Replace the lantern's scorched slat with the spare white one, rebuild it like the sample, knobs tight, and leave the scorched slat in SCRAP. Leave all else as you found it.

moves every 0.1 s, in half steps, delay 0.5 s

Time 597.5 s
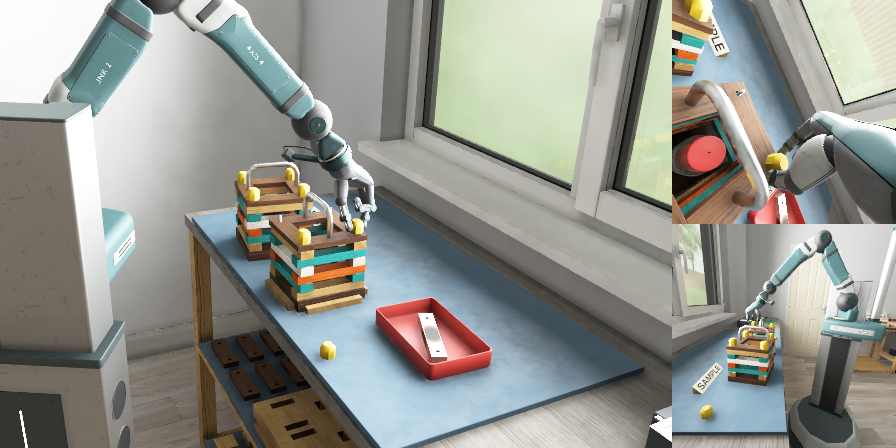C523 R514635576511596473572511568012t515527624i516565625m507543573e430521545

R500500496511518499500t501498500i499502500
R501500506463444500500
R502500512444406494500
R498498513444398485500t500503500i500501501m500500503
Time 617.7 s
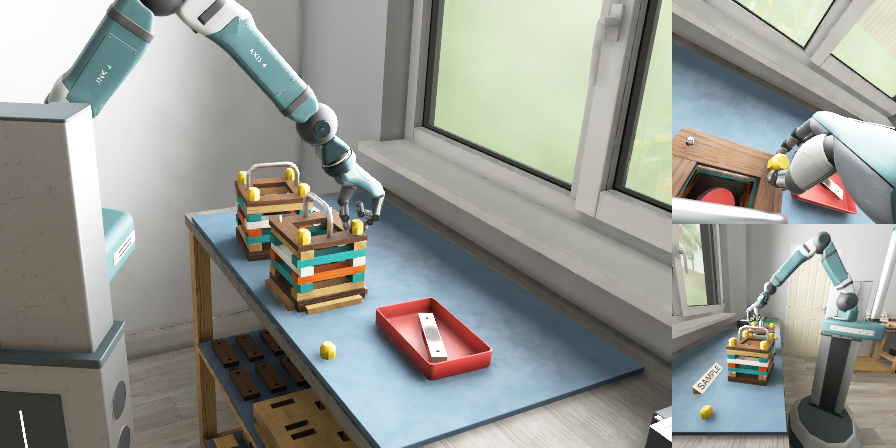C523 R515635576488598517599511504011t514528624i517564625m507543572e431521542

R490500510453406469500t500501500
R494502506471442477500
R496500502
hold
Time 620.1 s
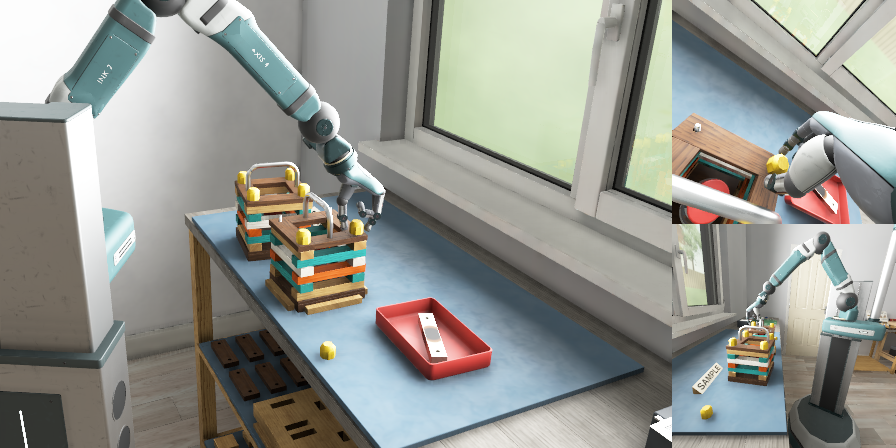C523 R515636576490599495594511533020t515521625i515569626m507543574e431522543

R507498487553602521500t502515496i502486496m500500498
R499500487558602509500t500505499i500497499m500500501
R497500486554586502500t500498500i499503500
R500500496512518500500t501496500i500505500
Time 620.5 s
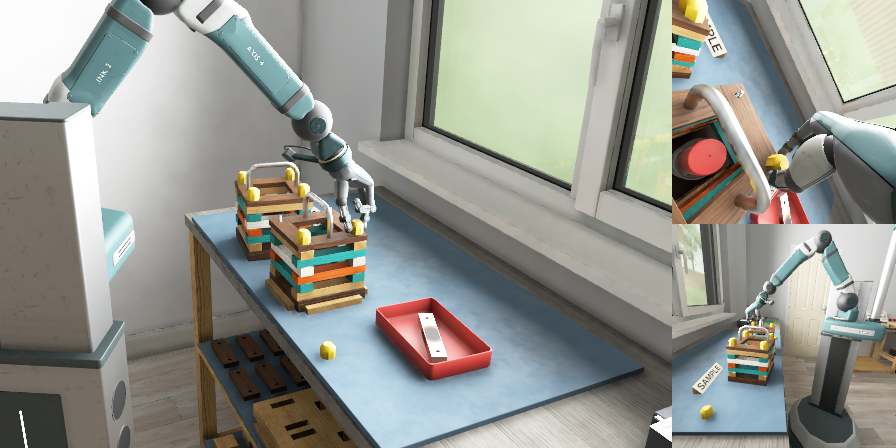C523 R515636576504597477579511561013t515526625i515565626m506543574e430522545

R504498507463444500500t501494500i500505500
R502500512444406494500t500496500
R498500513444398485500t501507500i500495500
R490500510447398474500t500507500i499495500
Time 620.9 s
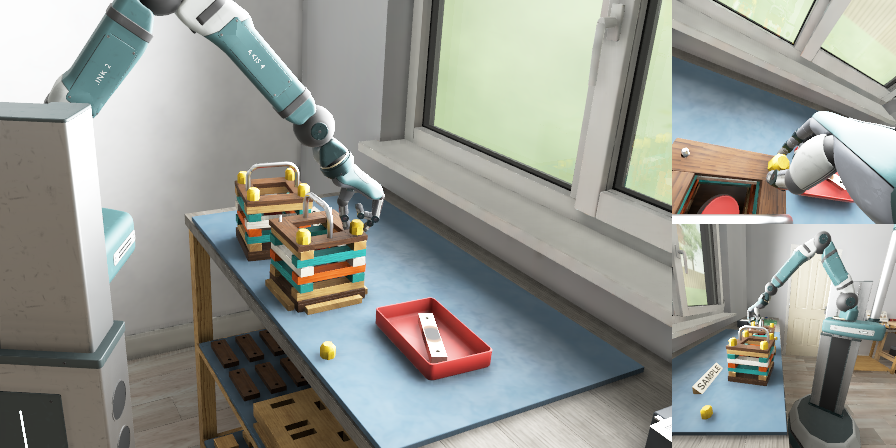C523 R515635575490597523599511496012t514527625i516565626m506543573e431522542

R489500508457412471500t500507500i499494500
R499500503492484493500t500502499i500498499
R507498496528558521500t501511497i502489497m500500499
R510498492548594529500t501520494i503481494m500500497
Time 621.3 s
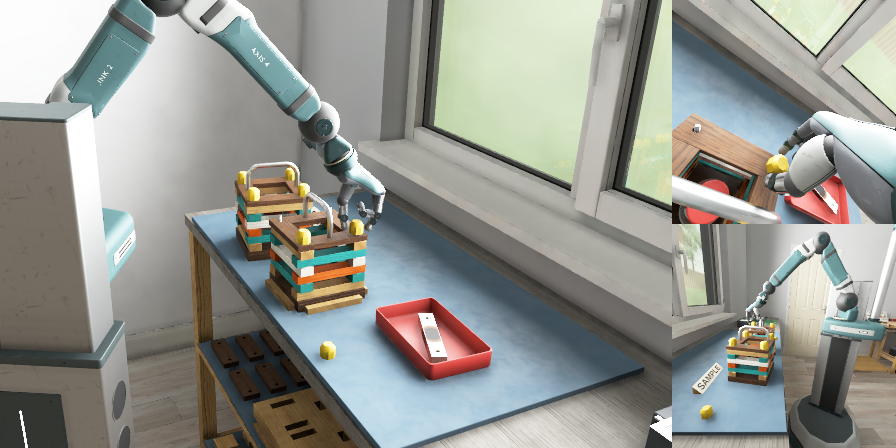C523 R515636576490599496594511533020t515522625i516570626m506543574e431522543

R505500488553602521500t502519495i503483495m500500498
R499500487558602509500t501506499i500496499m500500501
R498500488554586502500t502498500i499503500
R500500496511518499500t503495500i499505500
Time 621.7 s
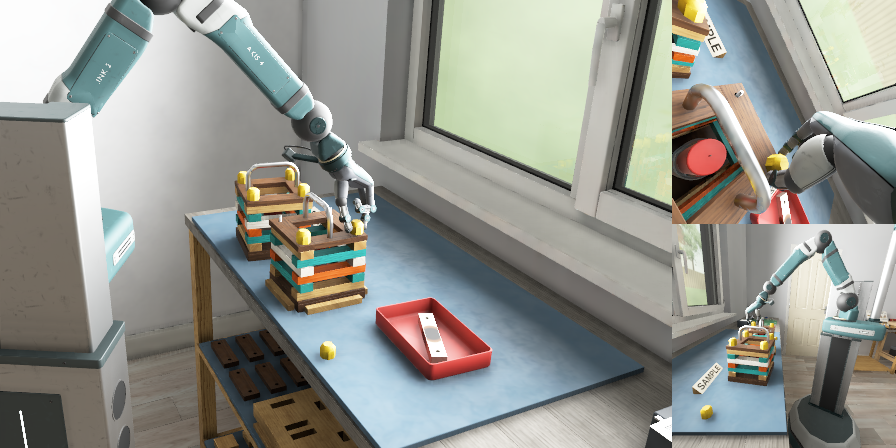C523 R515635576504597478579511560014t515526625i515566626m506543574e430522545

R504500507463444500500i500505500
R502500512444406494500
R496500514444398485500t500506500i500495500
R490500510447398474500t500509500i500490500
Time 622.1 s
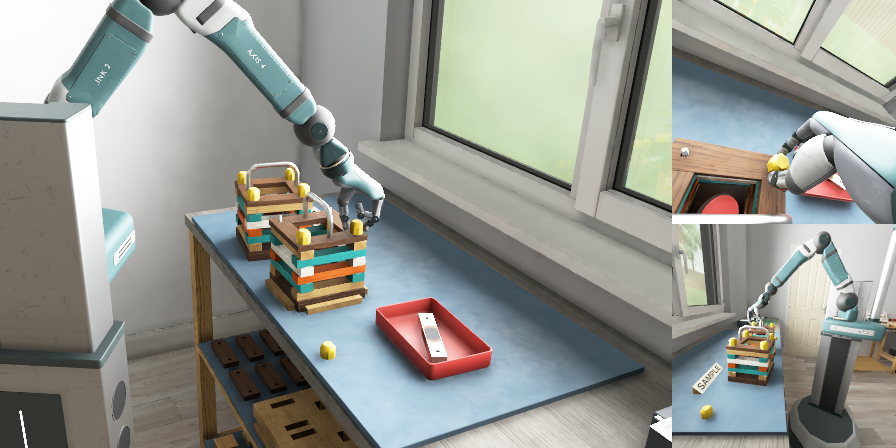C523 R515635575490597523599511496012t512527624i516565625m506543573e431522542

R489500508457414471500t500504499i500497499
R499500503492482493500t500510497i501493497m500500498
R507498496528558521500t501519494i503484494m500500497
R510498492548594529500t502521494i503483494m500500497
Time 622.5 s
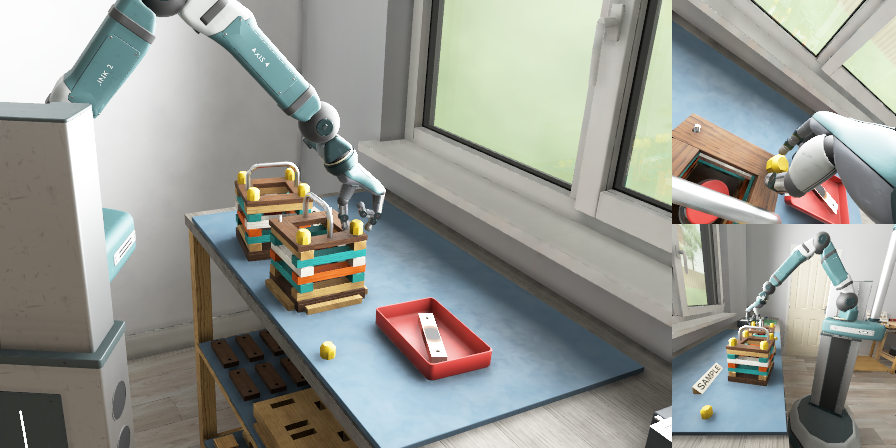C523 R515636576490599495594511533019t515523624i515570625m506543574e431522543

R507498487554602520500t502515496i502488496
R501498486558602509500t501505499i500497499m500500501
R499500487554586502500t501498500i499502500m500500502
R500498496512518500500t501497500i499502500
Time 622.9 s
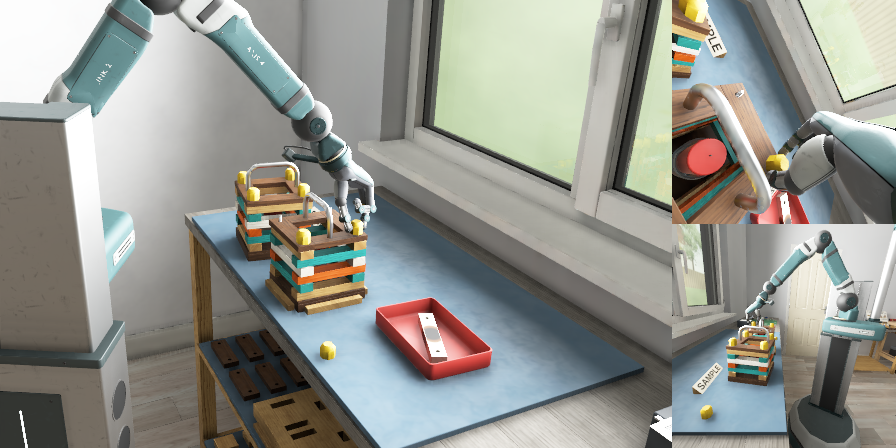C523 R515636576504597477579511561012t515527624i516564625m506543573e430522545

R501498506463444500500t501498500
R502500512444406494500
R498500513444398485500
R492500511447398474500
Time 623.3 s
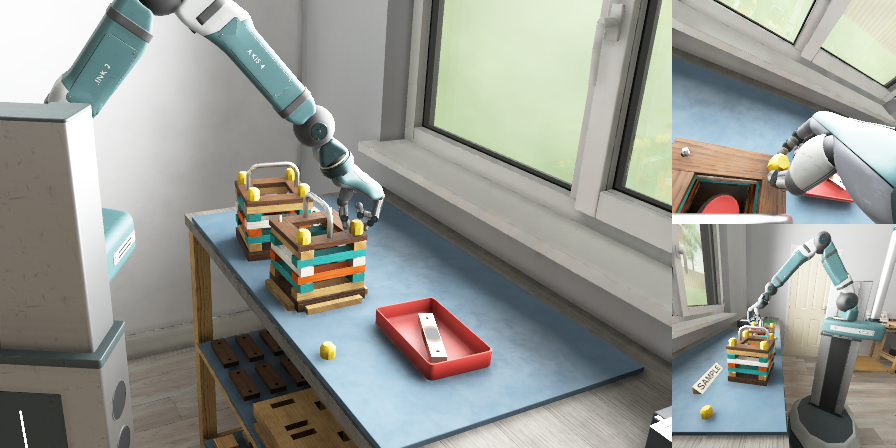C523 R515636575490597523599511496012t514527624i516564625m506543572e431522542

R490502510453406469500t500501500
R492502507471442477500
hold
R500500500497496499500
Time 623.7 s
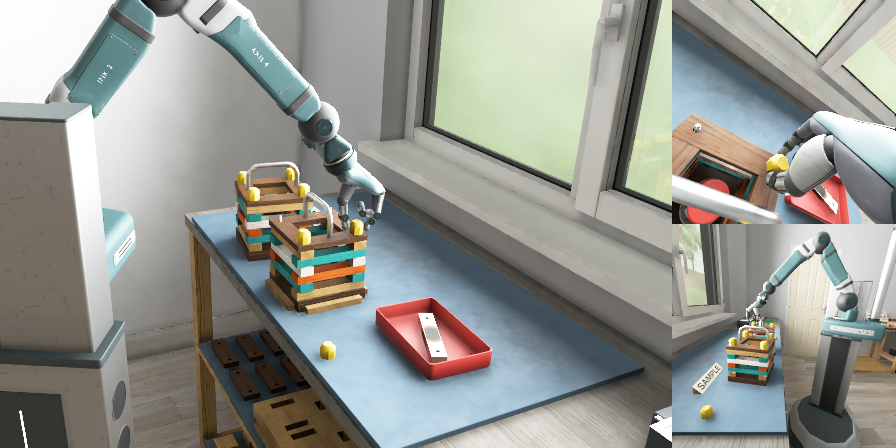C523 R515635576490599496594511533016t515524624i516566625m506543573e431522543

hold
hold
Ri500498501m500500501
R500500500505508504500
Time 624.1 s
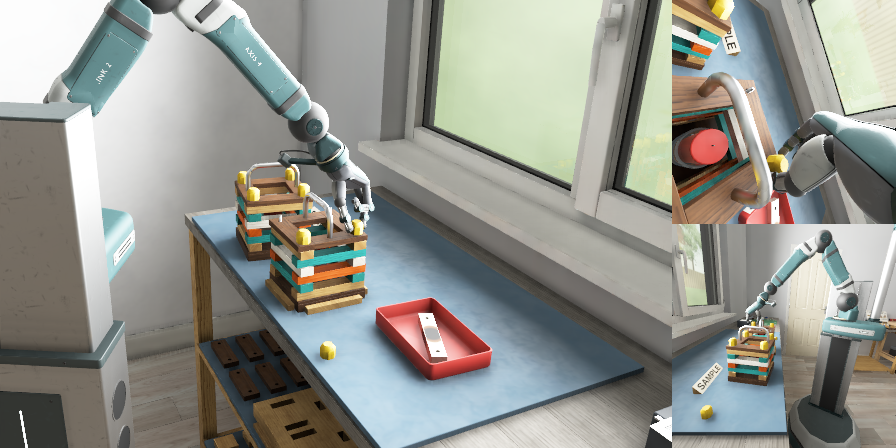C523 R515636576517594470566512574016t515524624i516566625m506543573e429521545

R505498497522542515500i500497501
R510498492539578529500i500495500m500500501
R509498491549596528500t501504500i500496499
R505500488553602521500t501507499i501494498m500500499
R499502485559602511500t500502499i500499499m500500499
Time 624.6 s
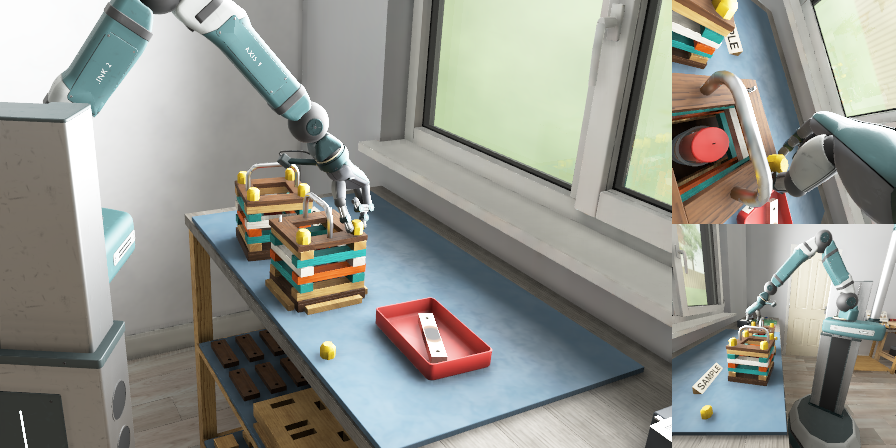C523 R515636576517594469565512575015t515524624i516566625m506543573e429521545

R496502484554586502500t500498500i500502500
R499500494511518499500t500495500i500504500
R501498506463444500500t500495500
R502500512444406494500t500499500
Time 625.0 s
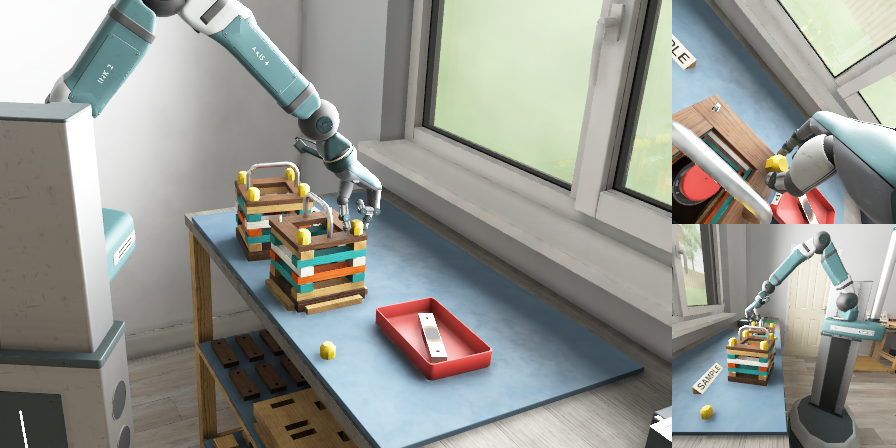C523 R515635576492599492592511539014t515524624i515564626m506543574e431522544

R498500513444398485500t501507500i500495500m500500501
R492500511447398474500t500513500
R490500510457412471500t500511500i499495500
R497500504492482493500t500501499
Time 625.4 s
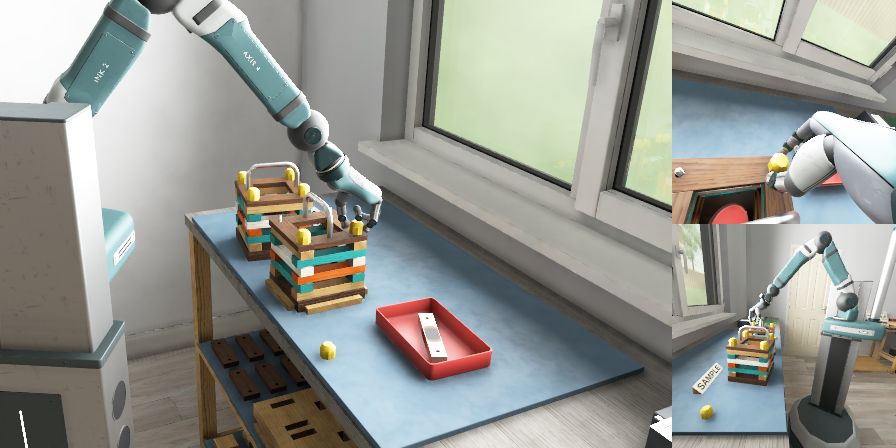C523 R515635575491596526599511493016t515524624i516567626m506543573e430521542

R507498496529558520500t500509497i501488496m500500499
R511498492548594529500t502518494i504479493m500500497
R507500487553602521500t502518495i503482494m500500498
R499500487558602509500t501506499i501496499m500500501
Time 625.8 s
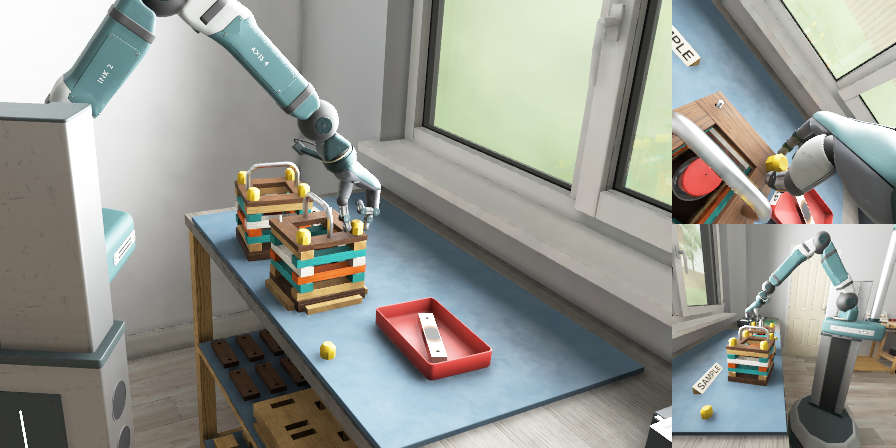C523 R515636576501598480582511557013t515526625i516565626m506543574e431522545

R497500486554586502500t501499501i499504501
R498500496512518500500t502496500i499505500
R502498508465444499500t501494500i499506500
R502500512444406494500t500496500
